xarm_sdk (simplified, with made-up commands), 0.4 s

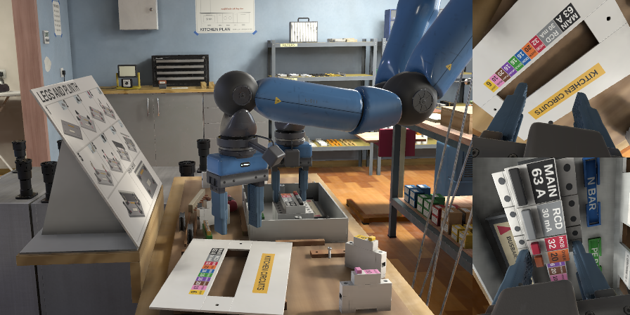R 473 20 74, 0 0 -100, 100 0 0, 52. L 607 321 115, 0 0 -100, -88 -47 0, 59. Base. Camera 652 1203 414, -5 -98 -20, -100 5 -1
right.set_servo_cartesian([472.9, 19.8, 74.4, 179.9, -0.1, 89.9])
right.set_gripper_position(468)
left.set_servo_cartesian([607.5, 320.7, 114.9, -179.8, 0.1, -62.2])
left.set_gripper_position(531)
base.move(0.0, 0.0, 0.0)

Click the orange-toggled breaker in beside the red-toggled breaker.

right.set_servo_cartesian([473.1, 18.8, 83.0, 179.9, -0.2, 89.9])
left.set_servo_cartesian([607.4, 320.6, 114.5, -179.9, 0.1, -62.2])
base.move(-0.1, -0.1, 0.0)
